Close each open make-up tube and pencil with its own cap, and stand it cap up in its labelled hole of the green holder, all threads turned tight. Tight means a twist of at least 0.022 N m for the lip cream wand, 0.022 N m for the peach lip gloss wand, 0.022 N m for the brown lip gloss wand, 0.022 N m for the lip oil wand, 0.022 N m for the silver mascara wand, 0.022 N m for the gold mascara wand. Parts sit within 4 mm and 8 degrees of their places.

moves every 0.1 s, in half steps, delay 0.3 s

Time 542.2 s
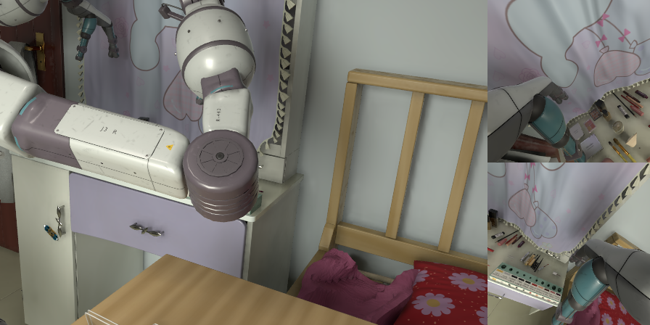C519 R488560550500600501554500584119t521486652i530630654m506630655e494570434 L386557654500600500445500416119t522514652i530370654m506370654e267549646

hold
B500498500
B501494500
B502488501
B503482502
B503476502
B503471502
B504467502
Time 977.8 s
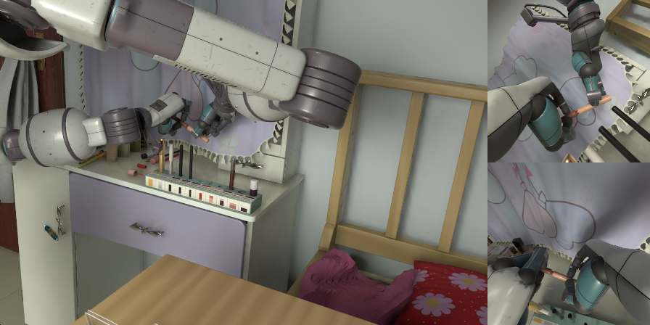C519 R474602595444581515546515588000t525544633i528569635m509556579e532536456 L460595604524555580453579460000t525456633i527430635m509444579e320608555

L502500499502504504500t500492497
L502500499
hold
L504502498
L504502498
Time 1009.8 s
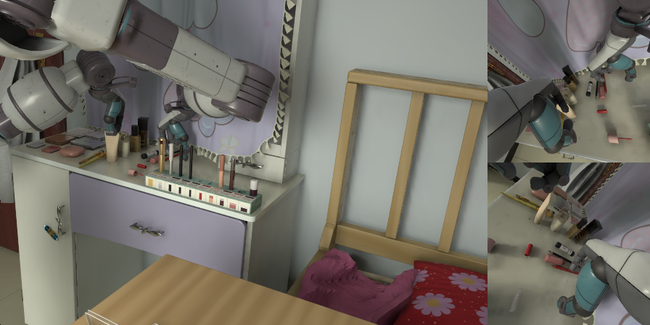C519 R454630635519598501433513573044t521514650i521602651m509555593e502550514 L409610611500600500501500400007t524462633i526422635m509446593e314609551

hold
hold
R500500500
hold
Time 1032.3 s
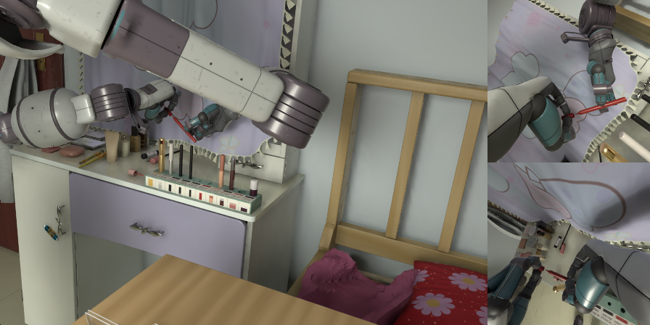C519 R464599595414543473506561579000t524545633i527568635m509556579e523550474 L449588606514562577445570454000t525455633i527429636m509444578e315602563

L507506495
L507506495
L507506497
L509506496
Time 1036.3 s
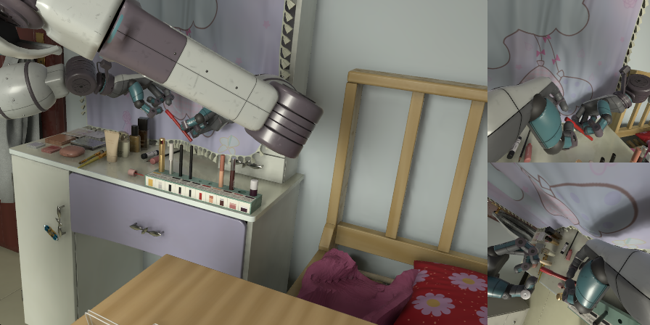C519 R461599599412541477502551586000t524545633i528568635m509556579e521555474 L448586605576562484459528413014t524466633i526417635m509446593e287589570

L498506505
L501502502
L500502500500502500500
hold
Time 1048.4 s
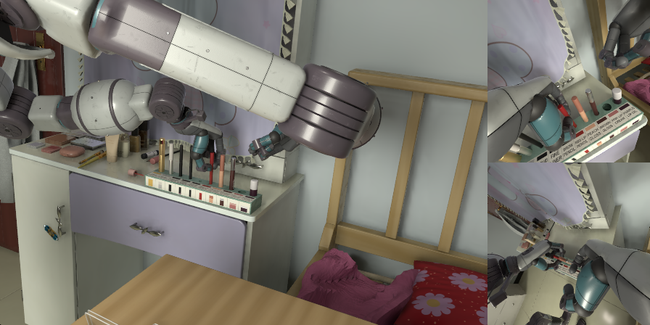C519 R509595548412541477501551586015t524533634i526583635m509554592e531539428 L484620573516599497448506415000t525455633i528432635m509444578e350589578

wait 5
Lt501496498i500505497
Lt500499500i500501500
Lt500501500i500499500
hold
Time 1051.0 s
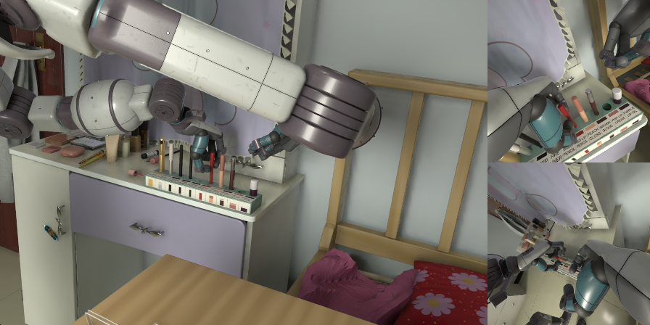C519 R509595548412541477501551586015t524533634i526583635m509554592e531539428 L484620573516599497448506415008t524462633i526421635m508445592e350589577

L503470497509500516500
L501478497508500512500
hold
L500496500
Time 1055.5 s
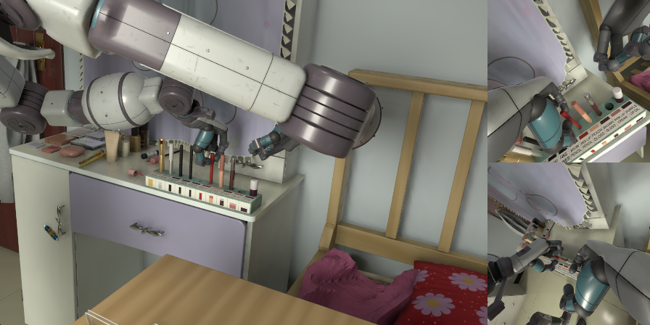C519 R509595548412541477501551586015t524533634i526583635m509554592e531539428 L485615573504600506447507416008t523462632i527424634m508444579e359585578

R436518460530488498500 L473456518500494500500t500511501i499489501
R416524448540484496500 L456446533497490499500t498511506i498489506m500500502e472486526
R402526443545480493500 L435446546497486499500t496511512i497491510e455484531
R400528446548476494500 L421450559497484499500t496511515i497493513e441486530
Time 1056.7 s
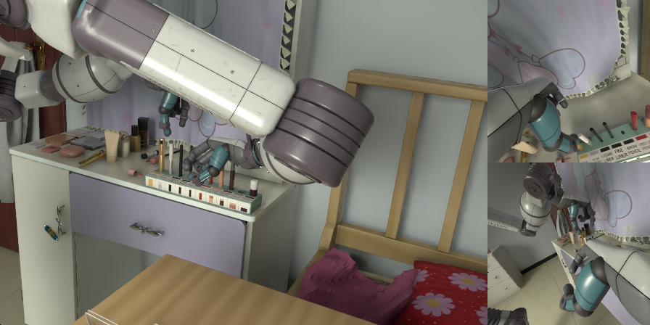C519 R470607528425563483468487594015t524533634i526583635m509554592e524543407 L455594594506600504467506406043t519486650i521398651m508446593e336580589

R432520504539462489500 L415486564497480499500e424484507
R435518511539462489500 L414488562497480499500e423484504
R438518519536460488500 L412492563497482499500e424484501
R441518526535460489500 L412494563497482499500e423484499
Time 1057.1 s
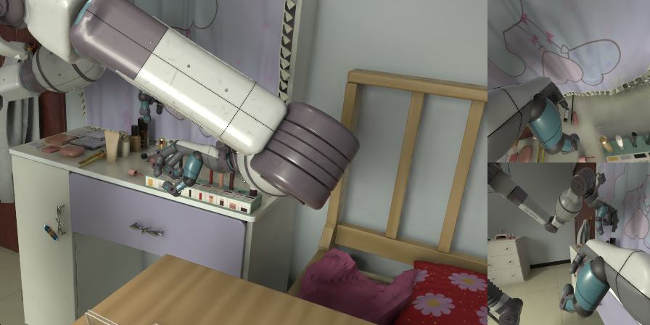C519 R456611526432572486448466578015t524533634i526583635m509554592e521552410 L439590605507600503477505403043t520486650i521398651m508446593e320578591

R447516532534458487500 L414496562497482499500e424482496
R450514540534458487500 L414500562497482499500e424480492
R454512544533456485500 L414502562499482498500e423478490
R457512552530456484500 L418506561498482496500e428480490
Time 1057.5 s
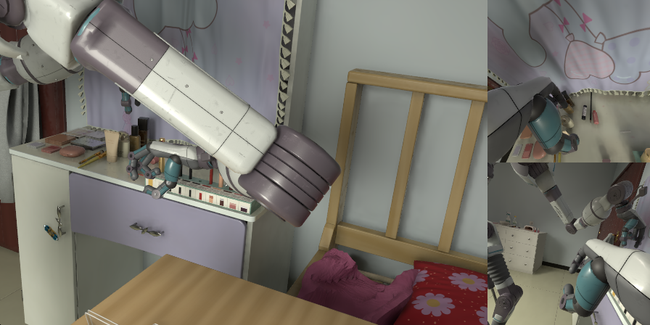C519 R442616529442581489425452546015t524533634i526583635m509554592e518563420 L420588620508600502492503400043t520485650i521398651m508446593e305575591

R460512557528456485500e484532612 L424508556497484499500e436482489
R463508565527454486500 L439508545497488499500e452484491
R468508571526454484500 L459504531500490500500
R471510578525452482500 L477506517500494500500
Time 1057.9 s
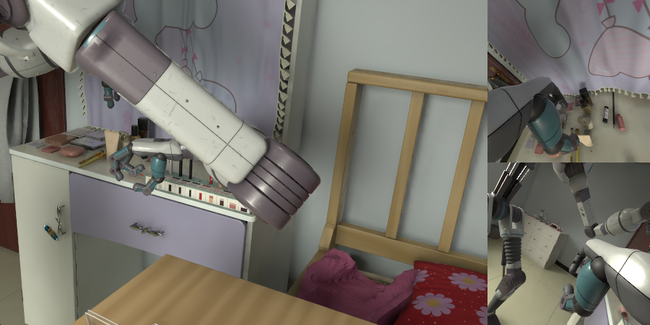C519 R433619538452588493412453510015t524533634i526583635m509554592e514572437 L403588632510599502504501400043t520485650i521398651m508446593e290571589

R476508585525452482500 Lt500501500
R480504592522452481500
R481504596520452480500
R484504603520452480500e456470647
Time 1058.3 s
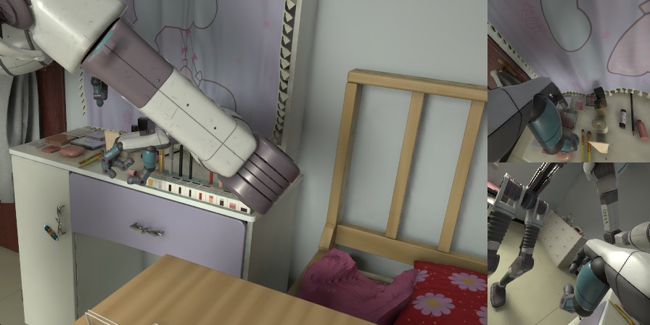C519 R427622552463593496411463473015t524533634i526583635m509554592e509577462 L393589639510599501511500401043t520485650i521398651m508446593e283568588

R490504610518452481500e449460645
R494506614517452479500e441454642
R496510615515454480500e433452635
R499518601512460482500e439450614
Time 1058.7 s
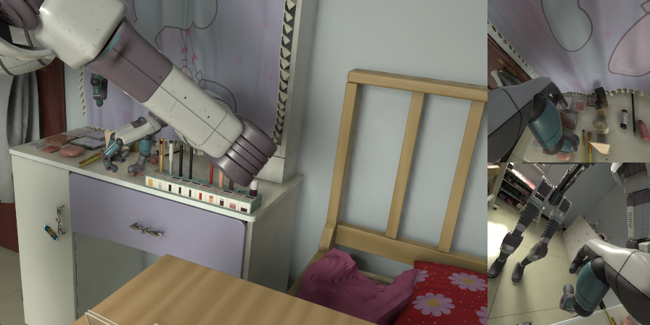C519 R424623571475597500423480440015t524533634i526583635m509554592e501574491 L393589639510599501511500401044t520486650i521398651m508446593e282568588

R501524576509472485500e454448588
R503526547507482490500e474460555
R503520521
R502514505
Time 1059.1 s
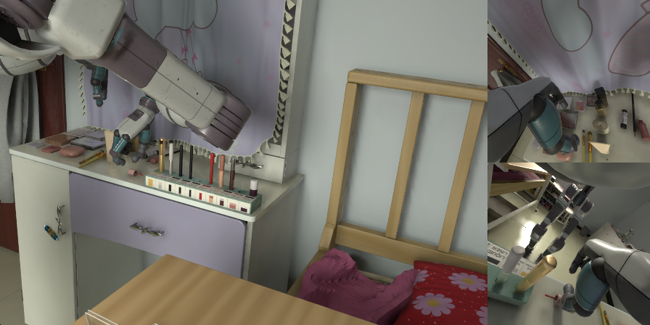C519 R423625591484599503442493419015t524533634i526583635m509554592e488565517 L393589639510599501511500401044t520486650i521398651m508446593e282568588

hold
R500500500
hold
hold
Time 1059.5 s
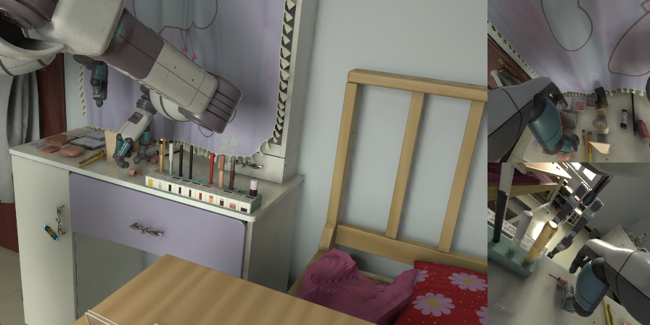C519 R424629600489599504451499413015t524533634i526583635m509554592e484560524 L393589639510599501511500401044t520486650i521398651m508446593e282568588

hold
R500504500
R499506498
R499510498
R500510500
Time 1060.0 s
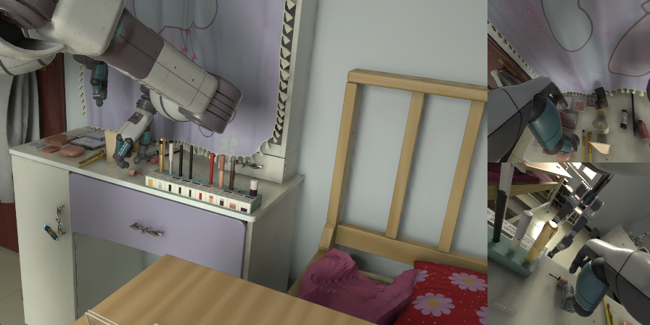C519 R424629600489599505451499413015t524533634i526583635m509554592e484560524 L393589639510599501511500401044t520486650i521398651m508446593e282568588

R500512500
R500512500
R500512500
R501512502
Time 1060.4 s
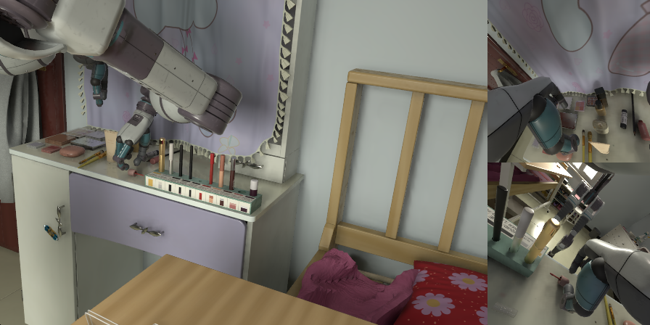C519 R424631600489599505451499413015t524533634i526583635m509554592e484561524 L393589639510599501511500401044t520486650i521398651m508446593e282568588

R501512502
R500512500
R500512500
R500512500
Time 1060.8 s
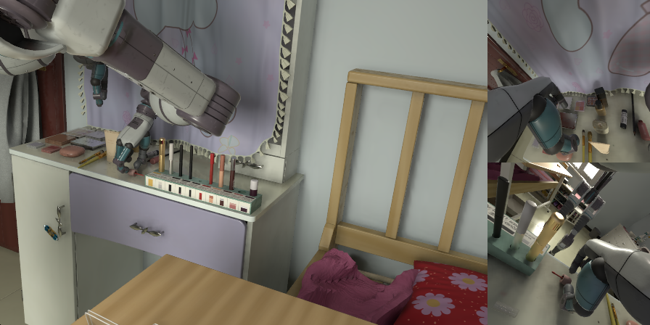C519 R424633600489599505451499413015t524533634i526583635m509554592e483562524 L393589639510599501511500401044t520486650i521398651m508446593e282568588

R500510500
R500506500
R500504500
R500504500
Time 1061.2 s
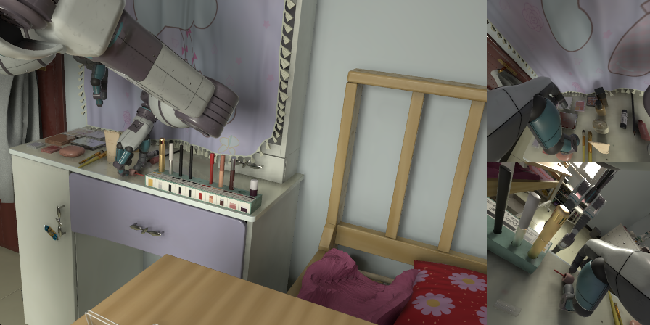C519 R424635600489599505451499413015t524533634i526583635m509554592e482563524 L393589639510599501511500401044t520486650i521398651m508446593e282568588

hold
hold
hold
hold
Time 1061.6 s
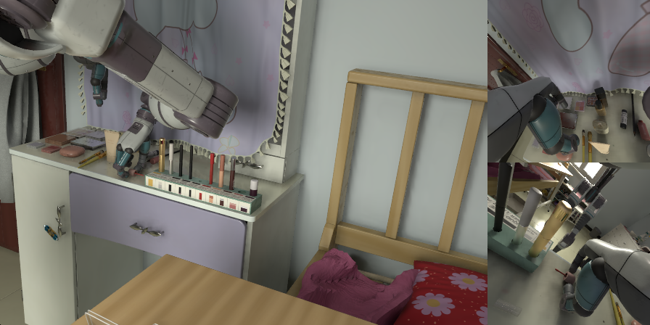C519 R424637600489599505451499413015t524533634i526583635m509554592e482563524 L393589639510599501511500401044t520486650i521398651m508446593e282568588

hold
Ri499500500
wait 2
Rt500503500i500497500
Rt500505500i501495500
hold
Ri501495500
Ri500495500
Ri500495500
Rt500499499i500499499
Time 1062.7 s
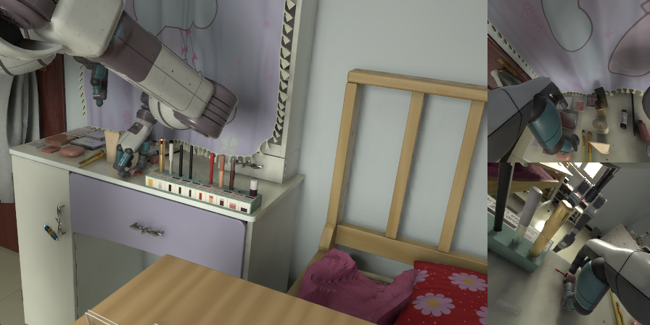C519 R424637600489599505451499413009t524537634i526579635m509554592e482563524 L393589639510599501511500401044t520486650i521398651m508446593e282568588

R500502500t501503498i501497498m500500497
Rt501507496i501495496m500499496
R500502500i501495497
Rt501508498i501493498m500500496
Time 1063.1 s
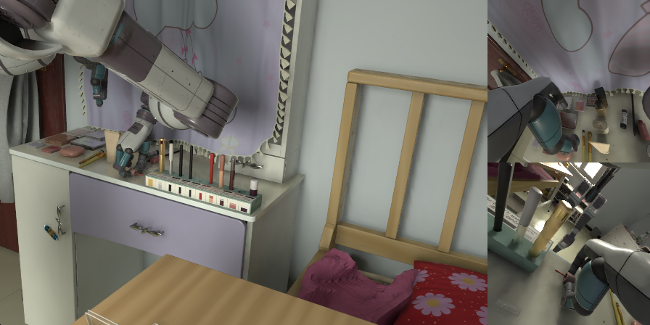C519 R424637600489599505451499413007t524537634i526575635m509554592e482563524 L393589639510599501511500401044t520486650i521398651m508446593e282568588

R500502500m500500496
Rm500500496
R500504500t500507497m500500496
Ri501493497m500500496
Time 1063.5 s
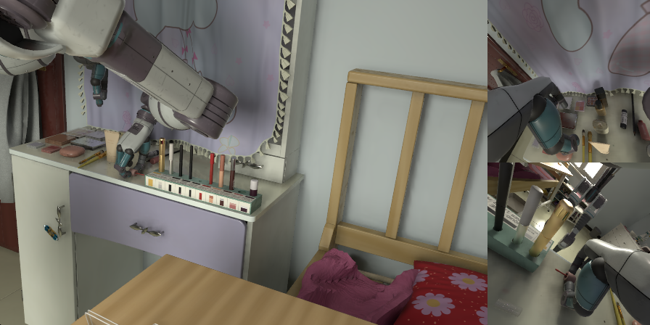C519 R424637600489599505451499413005t525539632i527575634m509553589e482563524 L393589639510599501511500401044t520486650i521398651m508446593e282568588

hold
Rm500501497
R500502500
hold
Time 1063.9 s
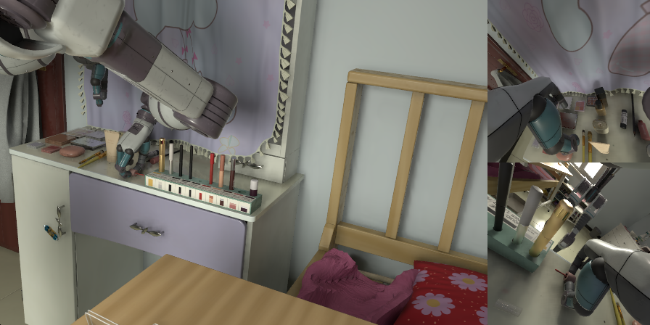C519 R424637600489599505451499413005t524539632i527575634m509554583e482563524 L393589639510599501511500401044t520486650i521398651m508446593e282568588

Rt501507498m500501498
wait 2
R500496500 L502496495500498500500
R502486499 L502492486500496500500
R506462493 L507486471499492498500
R513434485 L510480458499488498500
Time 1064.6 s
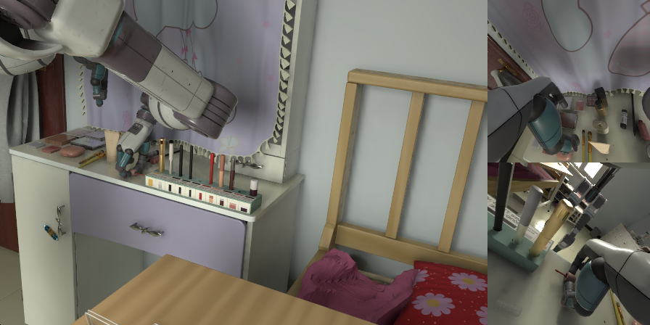C519 R424637600489599505451499413006t524539633i527575634m509555578e482564524 L393589639510599501511500401044t520486650i521398651m508446593e282568588

R523412472 L520476447497484499500
R534404463e560464471 L525476443497480499500e554520509
R539412461e567446474 L531484447497480499500e546490525
R540424462e565438478 L533492455497482499500e525442552
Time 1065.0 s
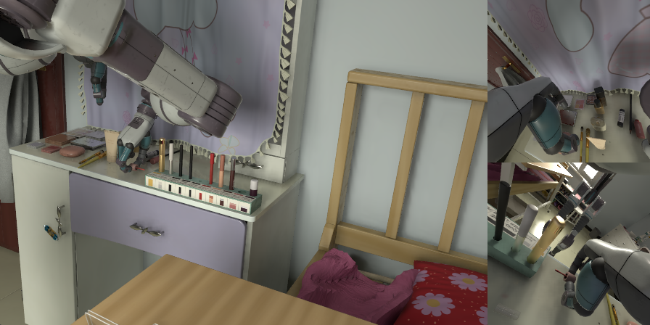C519 R425630599489599505451499413006t524539633i527575635m509555578e485562523 L394587634511599502516500401044t520486650i521398651m508446593e285570588

R540432462e556450473 L532498464497484499500e516402571
R545434458e552464464 L534506468497482497500e524392573
R555432456e559446461 L540514471497480497500e539404564
R562438453e562438457 L549520476495478498500e555428550
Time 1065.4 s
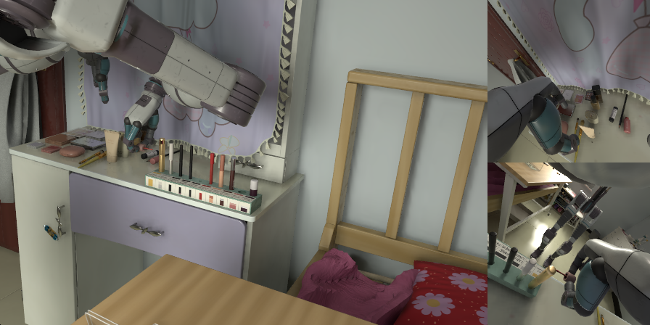C519 R432612591490599506451500413006t524539633i527575635m509555578e498552517 L400583623513599502529498404044t520486650i521398651m508446593e293568593

R566444451e557446451 L554528483495478498500e566454536
R568454450 L560540491495478498500e571474527
R570460451e547464444 L563548498497480497500e573478522
R573466452e547446444 L569556507496480495500e578470522
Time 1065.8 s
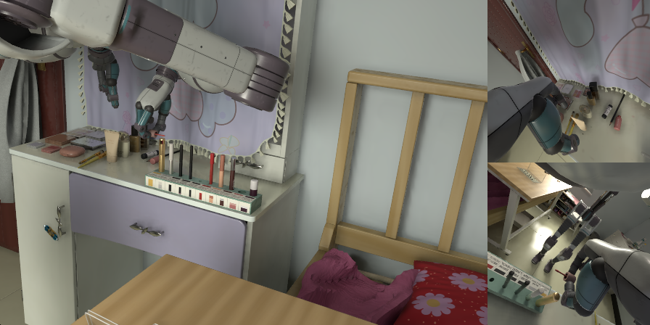C519 R443599583490599506451500413006t524539633i527575635m509555578e510542509 L408586618514599503542496409044t520486650i521398651m508446593e300549605

R577474453e546448440 L573562511496480495500e582462523
R582482453e540466436 L576574519496478495500e588484511
R583492450497500499500e533484435 L579582524497480497500e586518497
R579494456e528486440 L577590529497482497500e580540484
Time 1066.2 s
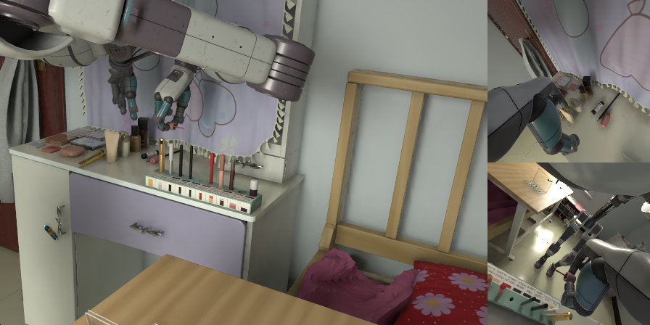C519 R456591573489599505451500413006t524539633i527575635m509555578e520533497 L420595617516599502555493417044t520486650i521398651m508446593e315544610

R567500464e521490449 L565590528498484496500e569544478
R548502474 L547578523498488496500e550538480
R528502483 L529558516e532528484
R510502493 L513536510501498497500e516518491
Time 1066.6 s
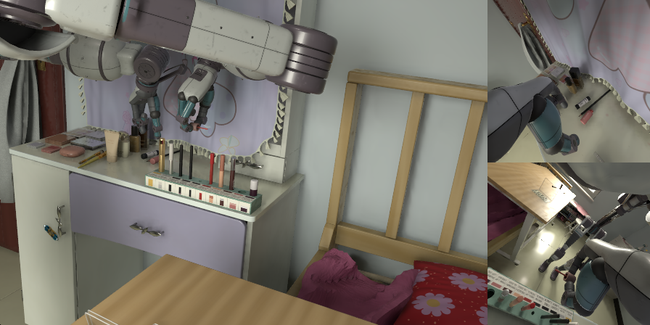C519 R471588564490599505451499413006t524539633i527575635m509555578e528528484 L434609621517598502565490425044t520486650i521398651m508446593e332545611

L503518503
R500500500
hold
hold
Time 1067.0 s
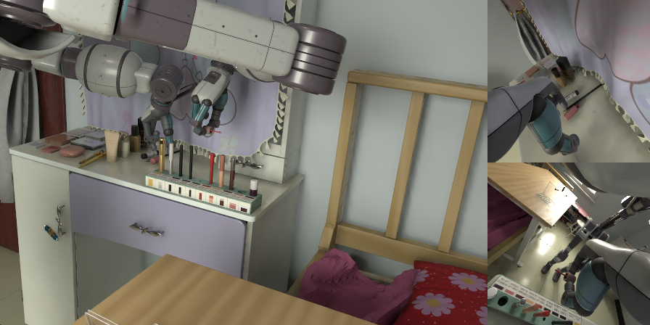C519 R480589559490599505451499413006t524539633i527575635m509555578e530527479 L443624625519598502570488430044t520486650i521398651m508446593e340551607

hold
hold
L500504500
L500508500
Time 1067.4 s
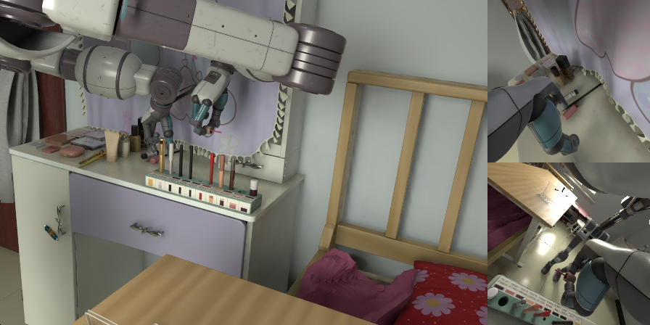C519 R480589559490599505451499413006t524539633i527575635m509555578e530527479 L443624625519598502570488430044t520486650i521398651m508446593e340551607

L500510500
L500510500
L500512500
L500512500
L500508500
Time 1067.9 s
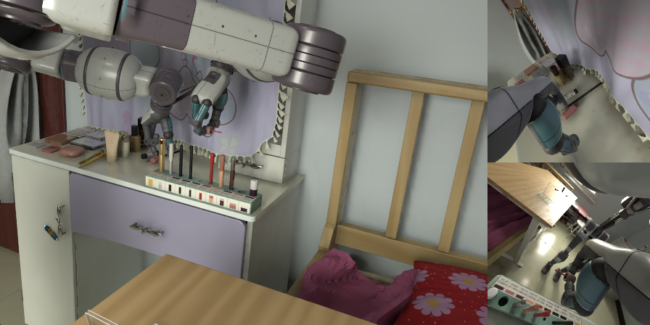C519 R480589559490599505451499413006t524539633i527575635m509555578e530527479 L443626625519598502570488430044t520486650i521398651m508446593e340552607

L500506500
hold
L500504500
L500504500
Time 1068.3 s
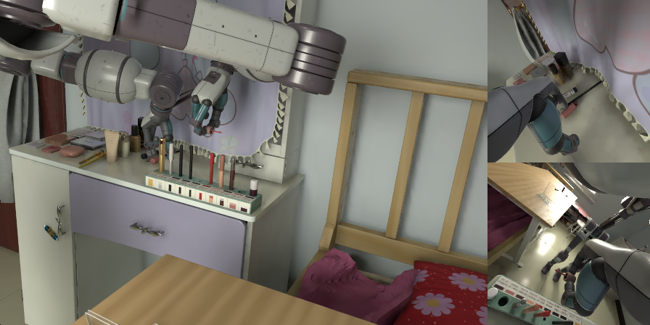C519 R480589559490599505451499413006t524539633i527575635m509555578e530527479 L443628625519598502570488430044t520486650i521398651m508446593e340553606

L500506500
hold
hold
L500500500
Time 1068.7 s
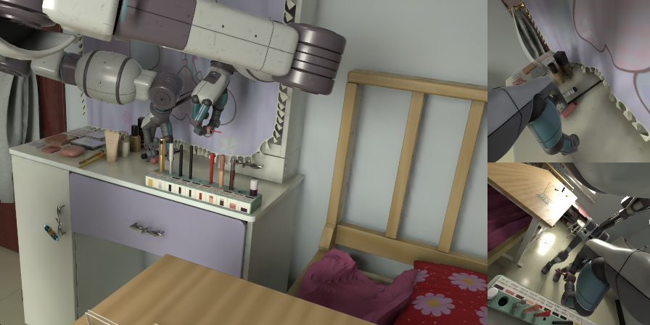C519 R480589559490599505451499413006t524539633i527575635m509555578e530527479 L443629625519598502570488430044t520486650i521398651m508446593e340553606

hold
hold
hold
hold
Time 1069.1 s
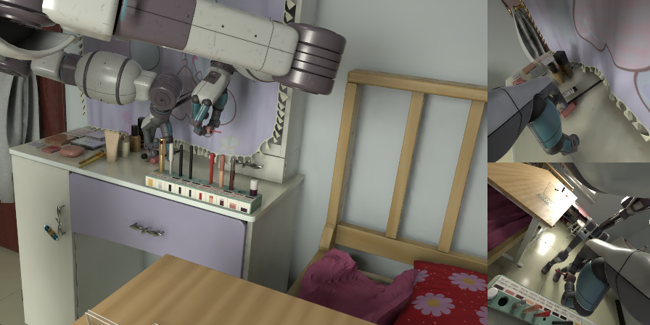C519 R480589559490599505451499413006t524539633i527575635m509555578e530527479 L443629625519598502570488430044t520486650i521398651m508446593e340554606

hold
L502502499
L505502498
L511502495500498500500
L515502494
L520504491
L523502488
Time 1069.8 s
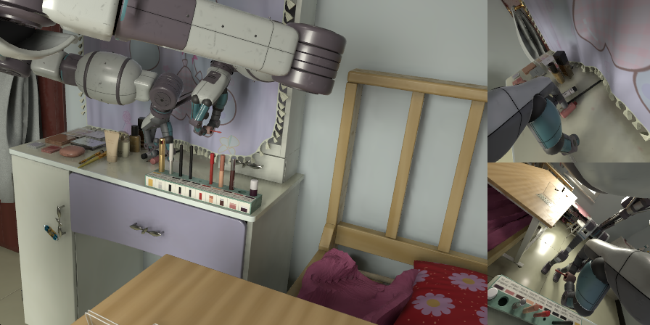C519 R480589559490599505451499413006t524539633i527575635m509555578e530527479 L443629625519598502570488430044t520486650i521398651m508446593e341554606

L525502487i501500499
L522502490
L518502492
L515502494
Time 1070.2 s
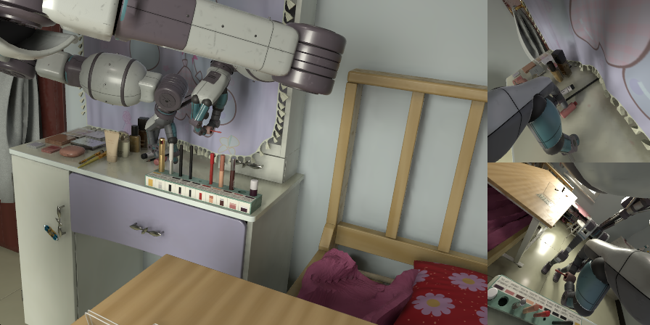C519 R480589559490599505451499413006t524539633i527575635m509555578e530527479 L447629623519598503571488430044t520486650i521398651m508446593e345555605

Rt502507498
L504500498i500500501
L502500499i499500501
hold
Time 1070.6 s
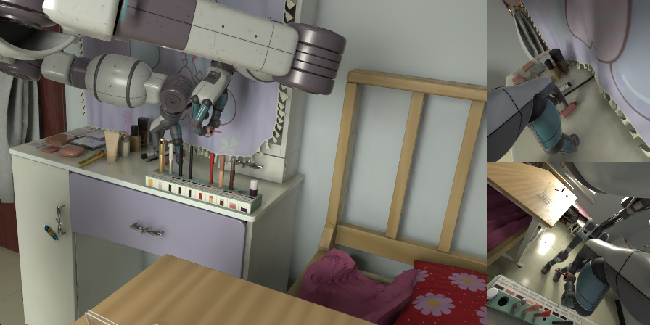C519 R480589559490599505451499413006t524539633i527575635m509555578e530527479 L451629622519598503571488430044t520486650i522398650m508446593e348555604

L502498499
L500494500
L500492500
L500492500
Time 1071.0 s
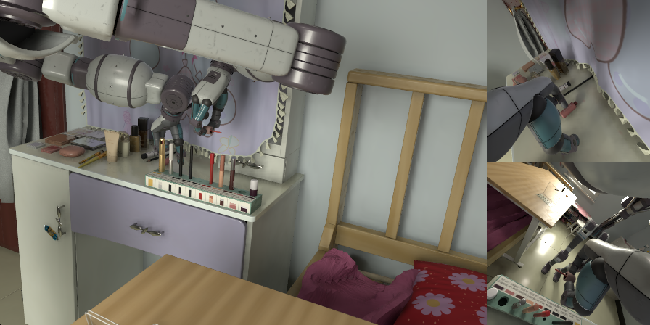C519 R480589559490599505451499413006t525539633i527575635m509555578e530527479 L451629621519598503571488430044t520486650i521398651m508446593e349556604

hold
hold
hold
L498500501501498502500t502500499i501502497
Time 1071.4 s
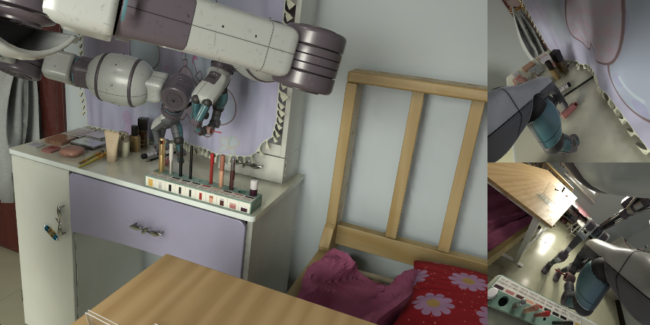C519 R480589559490599505451499413006t525539633i527575635m509555578e530527479 L451628621519598503571488430044t520486650i521398651m508446593e349555604

L496500502501494502500t502496494i501505492e507496501
L492502501503486503500t503492487i502508486e510500498
L488502503506480504500t503490485i503509487e513506494
L486504502508476503500t502490489i502509492e516512491
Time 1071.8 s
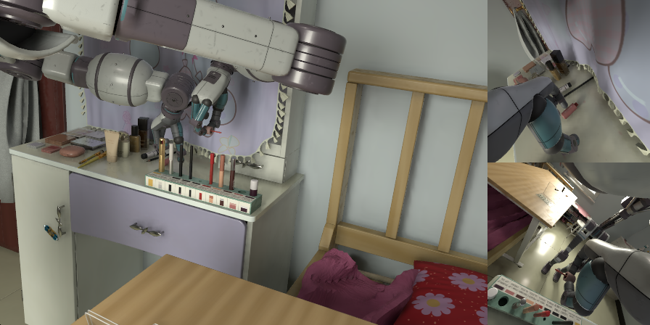C519 R480589559490599505451499413006t525539633i527575635m509555578e530527479 L451628621518598503571489431043t521486650i522400650m508446593e349555604

L486504504511472504500t501490494i502509497e517512490
L484504503511472504500t500497499i500501499
L484504503510472502500t501494497i501506497m500500497
L486504504510476502500t500505500i500502500m500499500
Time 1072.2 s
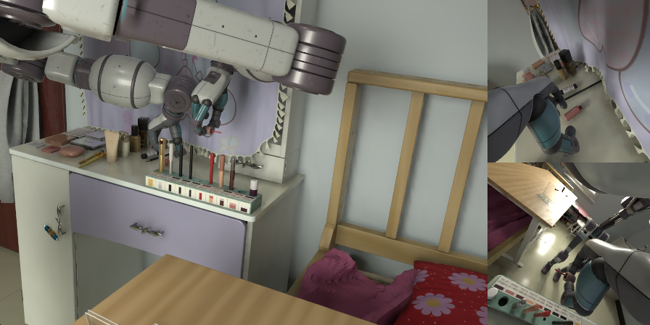C519 R480589559490599505451499413006t525539633i527575635m509555578e530527479 L449628622516598510581493441025t524474634i525411635m508446593e351556603

L489504505508478503500t500501500i500503501m500500501
L493506503505486502500t500499501i500501502
L494510501503492501500
L497510499502496499500t500495500
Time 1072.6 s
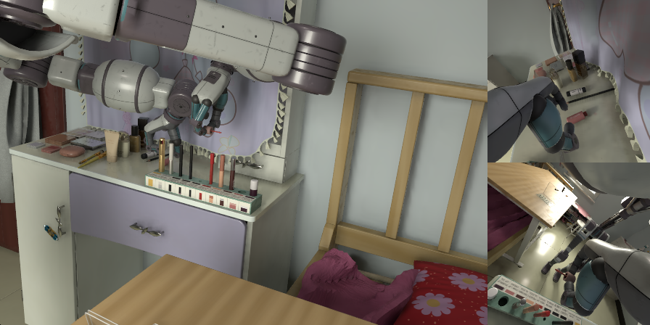C519 R480589559490599505451499413006t525539633i527575635m509555578e530527479 L446629623512598519590498457020t524471633i526416634m508445592e353559601

L500508500t500494498i501507497m500500498
L500506500t500498500i500500499m500500499
L500504500i500499500
Lm500500501
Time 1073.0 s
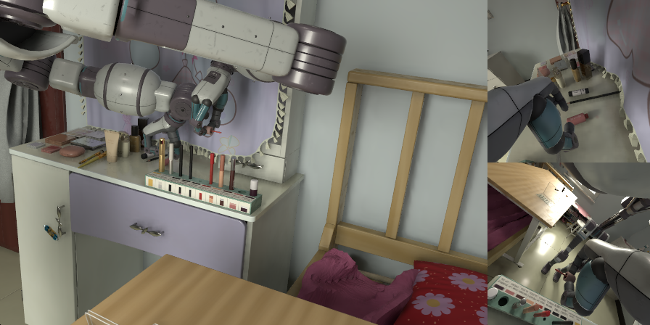C519 R480589559490599505451499413006t525539633i527575635m509555578e530527479 L445630624510597522593499462016t524468633i526417635m508446593e355561600

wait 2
L502502499
L502504499
L502508499
L500510500e503496501
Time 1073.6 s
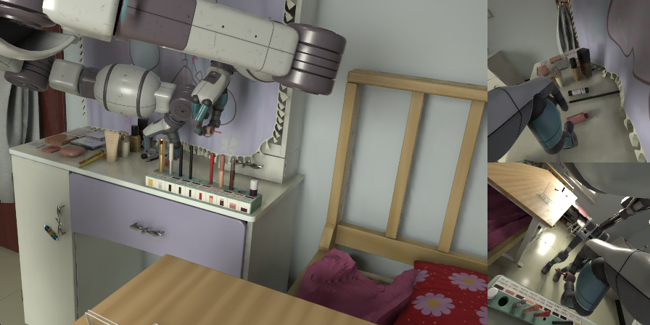C519 R480589559490599505451499413006t525539633i527575635m509555578e530527479 L445631624510597522593499462014t524466633i526417635m508446593e355561599

L500512500
L498510501
L498512501
L500512500
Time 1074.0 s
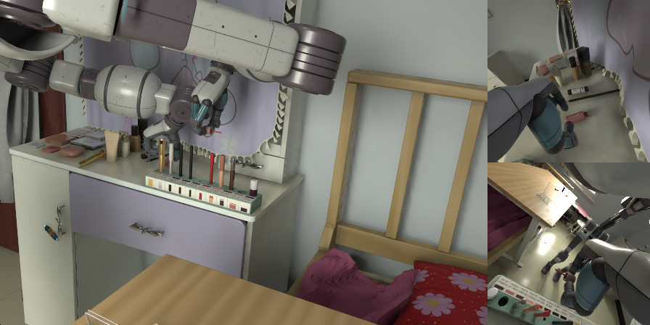C519 R480589559490599505451499413006t525539633i527575635m509555578e530527479 L445633623510597521592499462014t524466633i526417635m508446593e355561599

L500512500
L500512500
L500512500
L500512500
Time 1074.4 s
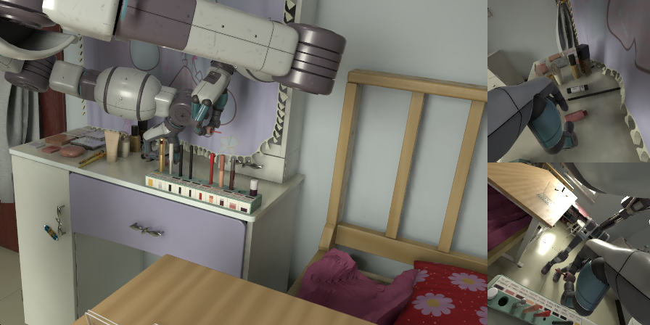C519 R480589559490599505451499413006t525539633i527575635m509555578e530527479 L445635624510597522593499462014t524466633i526417635m508446593e355562599

L500510500
L500506500
L500506500
L500506500
